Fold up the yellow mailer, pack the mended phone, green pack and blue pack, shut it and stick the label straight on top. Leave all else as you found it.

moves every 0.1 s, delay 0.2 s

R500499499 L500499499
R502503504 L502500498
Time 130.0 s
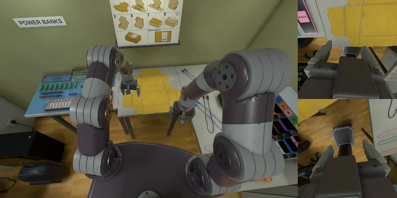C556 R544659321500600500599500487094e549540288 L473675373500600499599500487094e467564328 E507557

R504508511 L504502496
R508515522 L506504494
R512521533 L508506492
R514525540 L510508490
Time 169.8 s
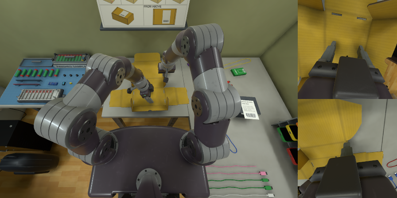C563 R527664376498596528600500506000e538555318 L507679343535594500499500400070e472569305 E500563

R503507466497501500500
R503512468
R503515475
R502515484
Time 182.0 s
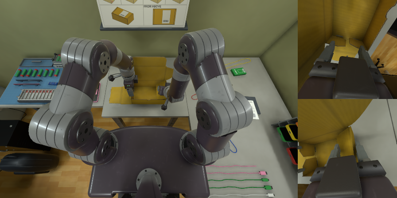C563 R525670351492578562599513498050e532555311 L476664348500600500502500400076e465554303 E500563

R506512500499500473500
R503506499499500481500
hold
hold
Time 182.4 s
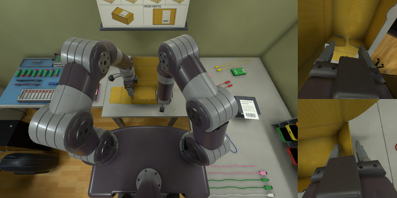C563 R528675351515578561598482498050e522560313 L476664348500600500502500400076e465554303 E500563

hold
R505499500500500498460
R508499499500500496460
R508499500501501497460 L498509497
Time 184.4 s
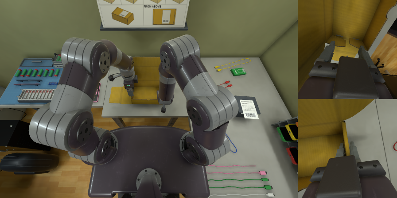C563 R530675351513579560599485498019e523561314 L476664348500600500502500400076e465554304 E500563

hold
R501508501
R501510501
R501511500
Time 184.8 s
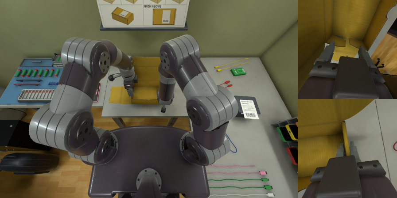C563 R530675351513579560599485498019e523561314 L476664348500600500502500400076e465554304 E500563

R501512500502500499508
hold
R501511500502499499508
hold
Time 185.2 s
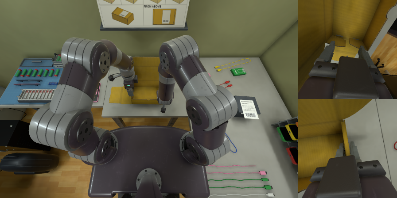C563 R530676351514579559599485497021e523561314 L476664348500600500502500400076e465555304 E500563

hold
hold
hold
R501509500504499498510
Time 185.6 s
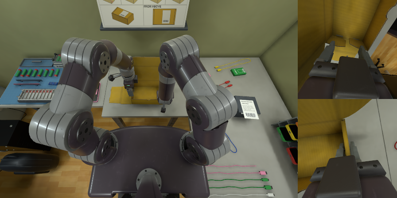C563 R530677351514580559599485498020e523561314 L476664348500600500502500400076e465554304 E500563

R501510500504499499504
R501509500504500499500
hold
hold
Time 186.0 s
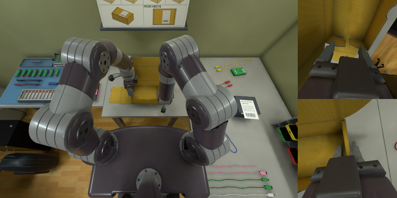C563 R530677351514580558599484499024e523561314 L476664348500600500502500400076e465554304 E500563

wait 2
L498498496500501500460
L495488496501501500460
L492484497502491500460
L489486496501477500460
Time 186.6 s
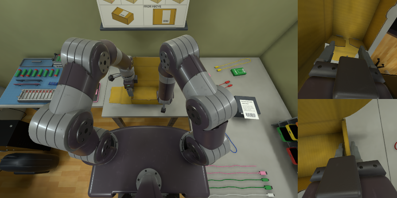C563 R530677350514580558599484499024e523561314 L476663347500600499501499400075e465554303 E500563

L487490496500467500464
L484493496499462500500
L483495497499460500500
R501508500 L483497498500460500500
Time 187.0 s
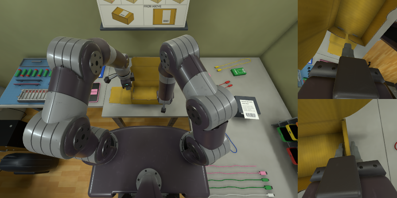C563 R530677350514580558599484499024e523561314 L471657345500600501536501407000e461549298 E500563

L483499500501460500500
L481500502501460499500
L480503504501460499500
L480505506502461499500
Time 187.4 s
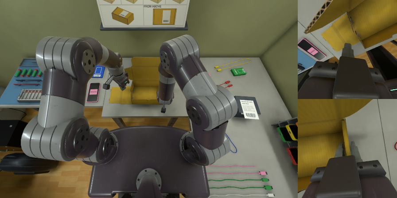C563 R530677350514580558599484499024e523561314 L464656345500600501578501437000e459548297 E500563

L483506507507466499500
L487507506513474498500
L493507504522485499500e498498482
Re492515503 L497507503529495500500e500495485
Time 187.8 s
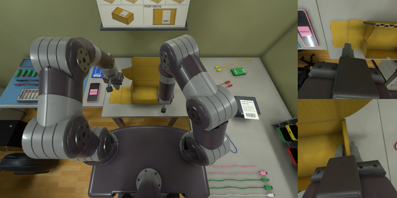C563 R530677350514580558599484499024e523561314 L456658347500600506599500489000e456549297 E500563

Re493515502 L499506503532500501500e499498494
L496506503531501501500
L487508504523502501500
R501507500 L478511504513503500500
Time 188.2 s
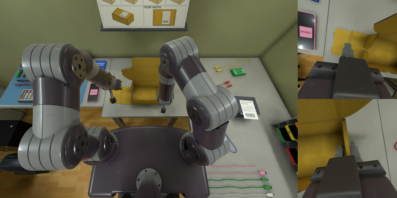C563 R530678350514580558599484499024e523562314 L454662349499590543600500503000e455549293 E500563

L465516505505503500500
L458520507501503501500
L466527505500502501500
L480530502
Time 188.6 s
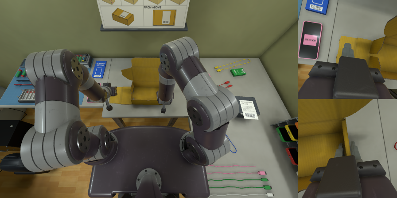C563 R530678350514580558599484499024e523562314 L444667351501578562600499500000e448556296 E500563

L492524501
R502507500 L498516500
L500510499
L500507500
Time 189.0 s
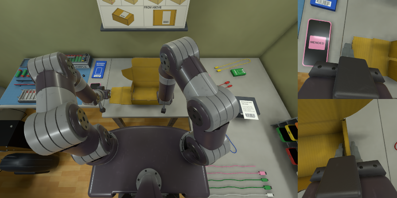C563 R530678350513580558599484499024e524562313 L434679353502578562600499498000e438567303 E500563

hold
hold
hold
L500505500
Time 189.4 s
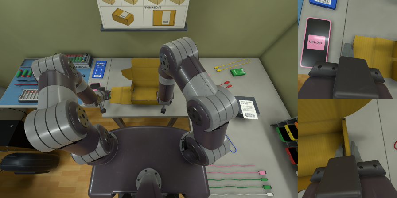C563 R530678350514580559599484499024e523563314 L434680353501577563600500498000e438568304 E500563

L501504500
L504503501
L508503502499501500500
L511503503
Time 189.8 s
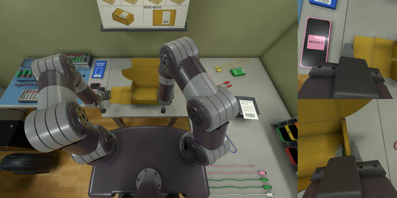C563 R530678350514580558599484499024e523562314 L434680353501578563600500498000e438567304 E500563

L512503503
L509503502
L506502502
L504498502500501497500
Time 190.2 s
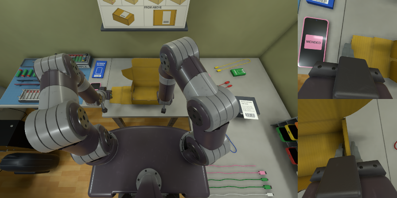C563 R530678350514580559599484499024e524562314 L437680353501578562600500498000e441567305 E500563

L504492502500501494500
L506483500500501489500
L510477499499501484500
L514477499499501475500
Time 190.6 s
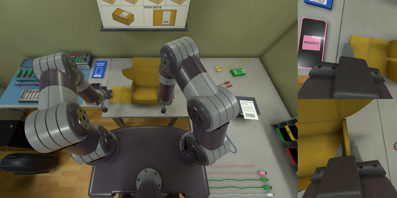C563 R530678350514580558599484499024e524562313 L437678353504578562600496497000e440566303 E500563

L518482498499501469500
L523491498499501469500
L526498498499501474500
L526497498500501485500
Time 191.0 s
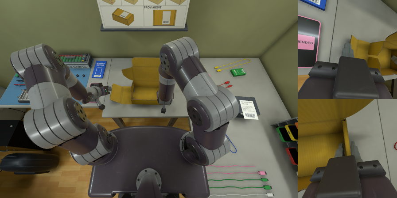C563 R530678350514580558599484499024e524562314 L442669354530573562593464497000e432560304 E500563

L526495497499501494500
L524490499
L518485499
L510489499
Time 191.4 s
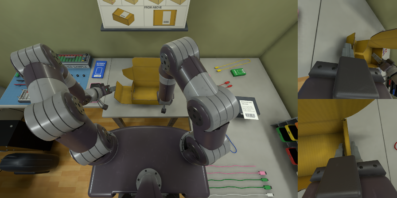C563 R530678350514580558599484499025e524562313 L453667353547564561582442498000e431561307 E500563

hold
hold
hold
L512497500500500500540
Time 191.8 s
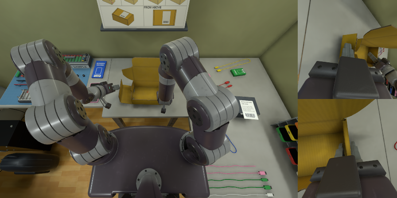C563 R530678350514580558599484499025e524562314 L456663353547564560582442497000e433558306 E500563

L524495500500500500540
L533496499500500500535
L536500499500500502500
L534505499501501509500
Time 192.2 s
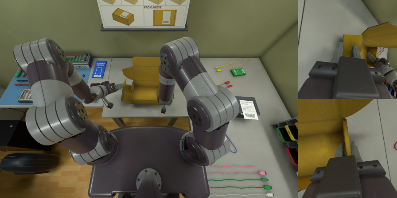C563 R530678350514580558599484499025e524562314 L460662353547564561582442498040e437557306 E500563

L531507499501501517500
L527506499501500522500
L522505499500500523500
L513511499500500520500
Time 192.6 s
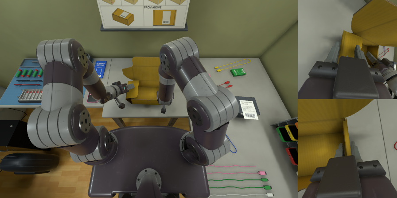C563 R530678350514580558599484499025e523562313 L474664352538569561589454497050e452556305 E500563

L504518500500500517500
L496522500500500516500
L493521501500499518500
L492518501501499524500
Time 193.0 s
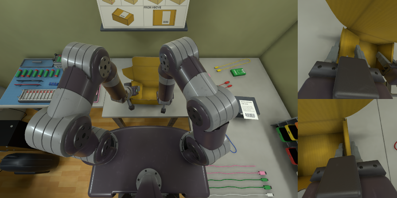C563 R530678350514580558599484499025e523562314 L480668352516577562598482496050e466556302 E500563

L493512500501499527500
L495506499500499519500
hold
L498500500500500502500
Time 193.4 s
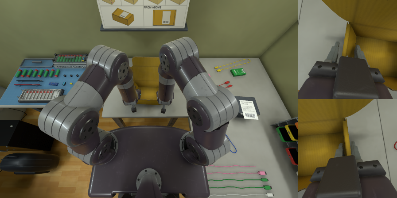C563 R530678350514580558599484499025e523562313 L477676352491577563599514497050e478563306 E500563

hold
hold
L495500500500499502460
L492499500500499504460
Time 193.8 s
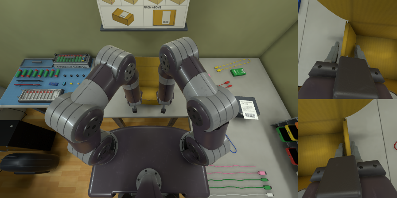C563 R530678350514580558599484499025e523562313 L477676352486577563598521497050e480563307 E500563

L492499501500499503460
L496501502500500501490
L497502502500499500490
L497503502500499498490
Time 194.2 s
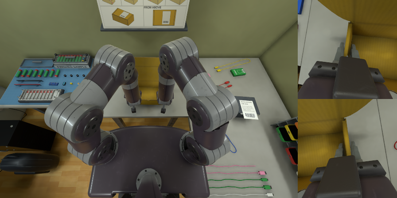C563 R530678350514580558599484499024e523563314 L476675352485577563598522496021e479563307 E500563

L497503502500499499490
L496503502500498502490
L496503502501498504491
L496503502501499504491
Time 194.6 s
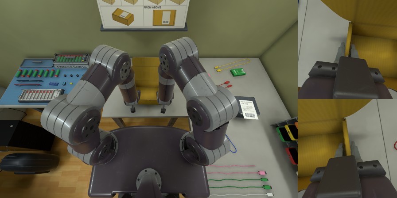C563 R530678350514580559599484498024e523563314 L476676352490578562599516496018e477563307 E500563

hold
hold
L496506502501498503508
L496509502500498502500
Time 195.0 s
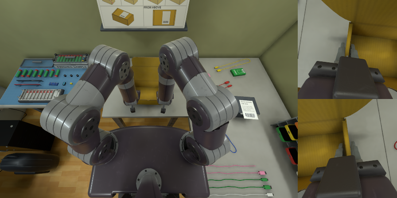C563 R530678350514580558599484498024e523562314 L476676352491578562599515495017e476563307 E500563

L497509502500499501508
hold
hold
hold
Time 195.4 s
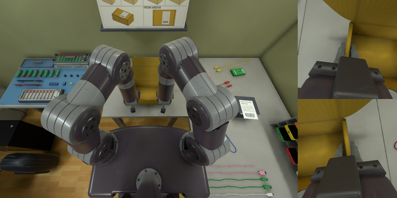C563 R530678351514580559599484498024e523563314 L475676352491578562599515496019e477563307 E500563

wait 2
L497509501
L498511501
L499512501
L499513500501499502508
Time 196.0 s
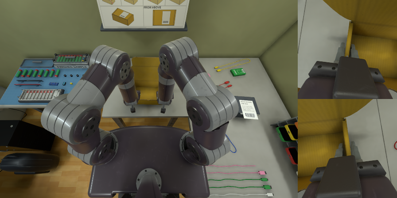C563 R530678351514580559599484498024e523563314 L475677352491578562599515496019e477563308 E500563

hold
hold
hold
hold
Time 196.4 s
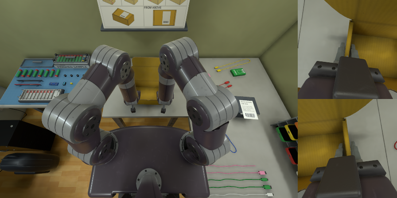C563 R530678351514580559599484498024e523563314 L476677352490579560599515496019e477564308 E500563

hold
L499512501503499501510
L499512500503499501506
hold
L499511501505499502500
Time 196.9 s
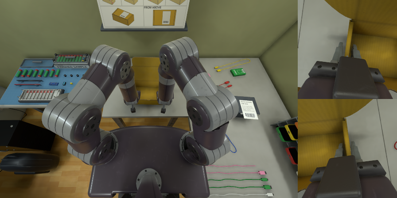C563 R530678351514580558599484499024e523563314 L476678352491580560599515496029e477563308 E500563

hold
hold
hold
hold
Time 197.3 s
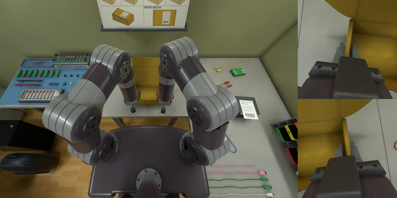C563 R530678350514580559599484499024e523563314 L476678352490580559599515496025e477563308 E500563

R499499502504501505500 L500502502505499496500
R497488503504501510500 L501493503505499491500
R497473499505501511500 L501478500506499490500
R499462491503501508500 L500465493505499492500
R507457487501500505500 L496457488503500494500
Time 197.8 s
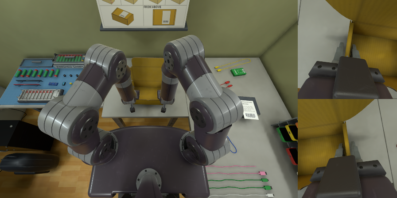C563 R529674350507580560600493497024e526560311 L476675351496580560600508496025e474562305 E500563

R517459488500500503500 L489457488501500496500
R534474492498500501500 L471471494498497499500
R547489497496500500500 L455486501496495500500
R546496500494500500500 L451495504495495500500
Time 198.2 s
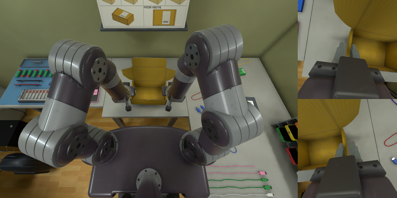C563 R534658346501580560600500497024e535545300 L473659347502579562600500497025e467548294 E500563

R535498501490500499500 L458498504494496500500
R522499501481500499500 L471499503485497500500
R511500501472500500500e505495501 L483500502475498500500e493489521
R506499501468500500500e502501503 L491500502470499500500e496494527
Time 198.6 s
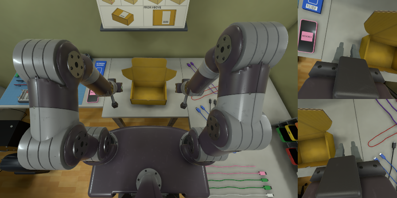C563 R550656345501587550600500498024e549540296 L454656348499584554600499503025e456544290 E500563

R507498500468502501500 L494500501469500499500
R517497496476507501500 L491498496473500499500
R526498491486513501500 L485498491480500500500
R541499483494520500500 L472500483489500500500
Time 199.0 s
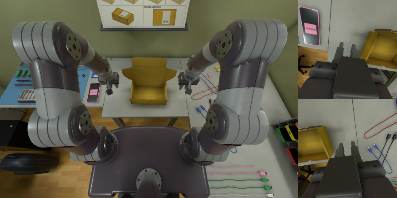C563 R555655345500600505600500494024e552541300 L451656348500599510600499504025e453542301 E500563

R554499477499525500500 L458501479
R560499473500528500500 L445502491
R563500473500530499500 L437505507
R564500475500530498500 L437509519
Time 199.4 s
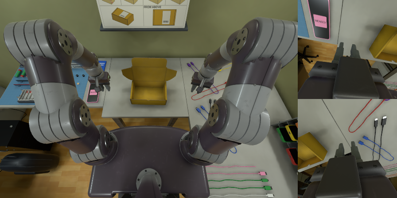C563 R576655337499600500592501460024e563541298 L434656343501600501600499504025e444543302 E500563

R565500475500530498500 L444514522
R564499474499530499500 L464518515
R565499472499530499500 L482519507
R566500472500530498500 L494512502501501502500
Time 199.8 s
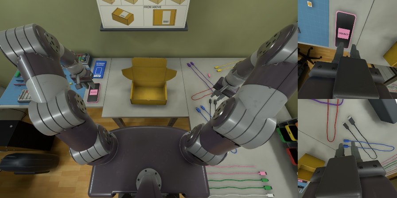C563 R603655326499600500566501425024e577542293 L412662350502600500600498504025e432552309 E500563

R566500473500530498500
R565499473499530499500
R564499474499530499500
R563500475500529498500
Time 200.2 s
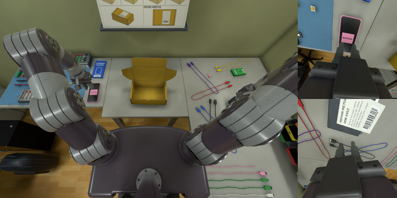C563 R626655317499600500533501406024e587545289 L411665351500600500600500503025e430554311 E500563

R558500476500527498500 L499500499
R545499481500521498500
R530499487499514498500
R515499493499508499500
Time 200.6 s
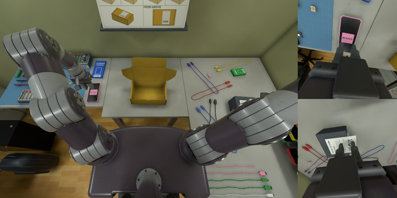C563 R651655307499600500493500400024e601553285 L410665351500600501600500503025e430554311 E500563

R505499497500503499500
hold
hold
hold
